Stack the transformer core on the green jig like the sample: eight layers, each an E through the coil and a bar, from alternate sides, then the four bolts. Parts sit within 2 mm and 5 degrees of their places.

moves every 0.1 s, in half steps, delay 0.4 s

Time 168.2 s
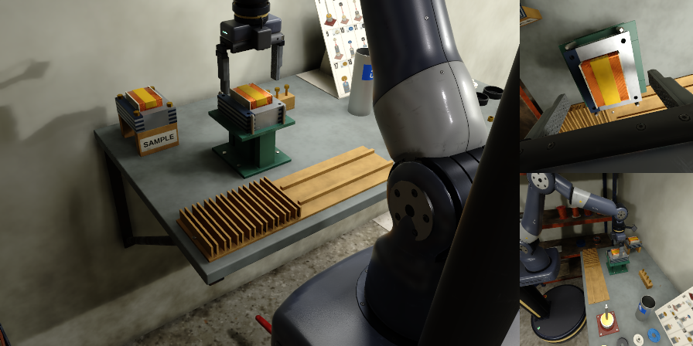C536 R494602473500600500583500556110e527506404

R501546498
R501538498500500500474
R501522498
R502506499
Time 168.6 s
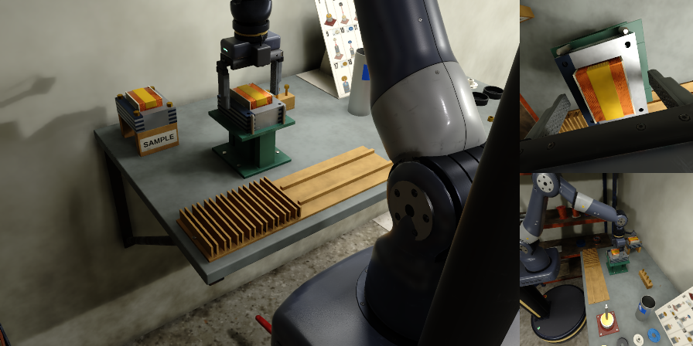C536 R494612473499600499583501556110e525508407

R499502498
hold
hold
hold
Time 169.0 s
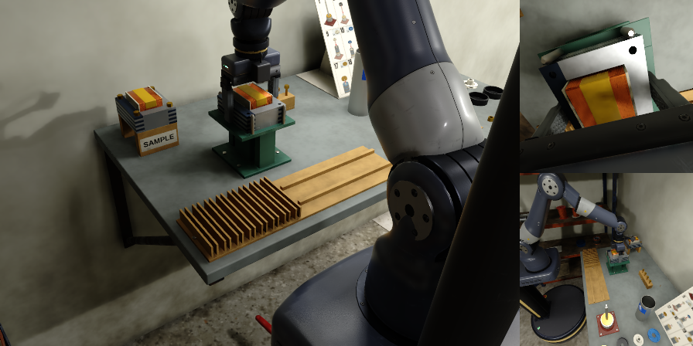C536 R494619473500600499583501556095e524511410

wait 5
R499502498500500500512
hold
hold
hold
hold
R502484499
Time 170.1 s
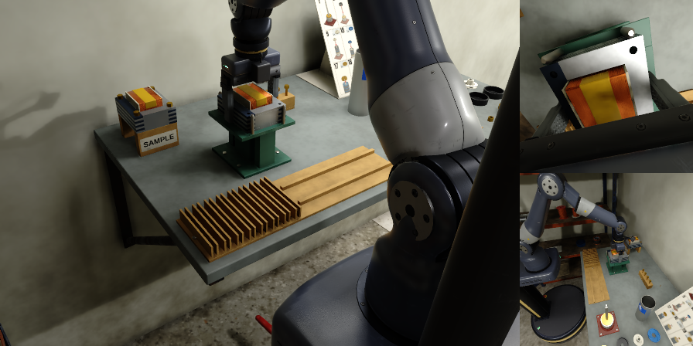C536 R494619473500600499583501556101e524511410

R502464499
R502438499
R501416498500500500460
R502430529506500505460
R502466579513500509460
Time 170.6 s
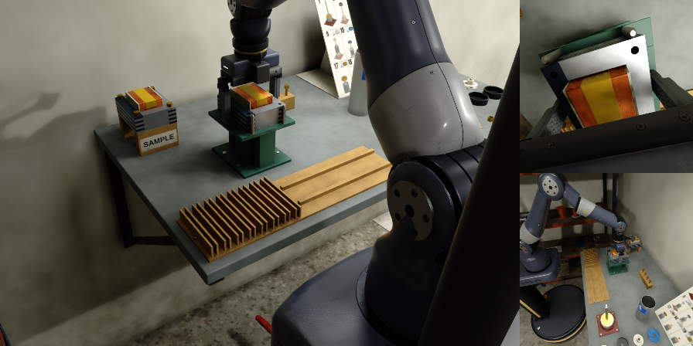C536 R494618473500600499583501556107e524511409

R503494612516500512460
R503504618518500511460
R502516614517500510460
R501534610515500508460
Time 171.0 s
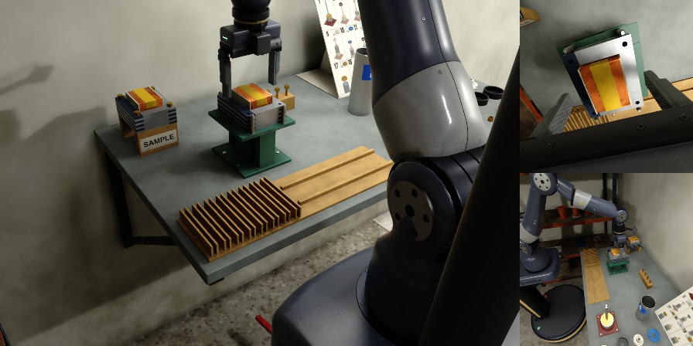C536 R494603475498600501583501556096e527507405

R501556596510500507460
R503576580
R501574560
R502558541
